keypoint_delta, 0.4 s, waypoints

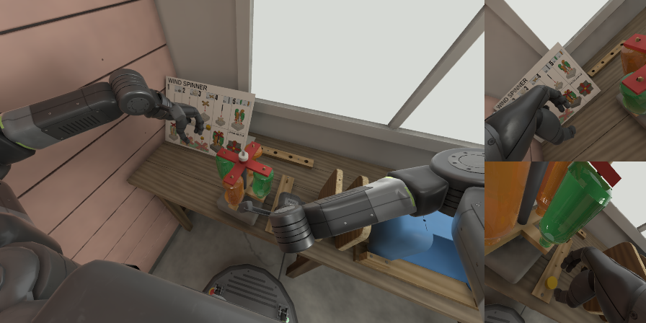R 115 534 212, 0 100 0, 37 0 93, 42, tips 15 18 124, 24 75 125, 7 75 125, -10 40 66, -22 39 59. L -168 384 424, 0 100 0, -51 0 -86, 36, tips 15 -21 124, 24 -73 126, 6 -72 125, -10 -40 66, -21 -39 60. Base. Head 16 48. Camera 1366, -1 78 63, 100 1 0

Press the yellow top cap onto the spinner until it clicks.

R499519498498499495502499503t500500500m500499500r500500499l501500500 L500500500t500500500i500500500m500500500r500500500l500500500 B500500500
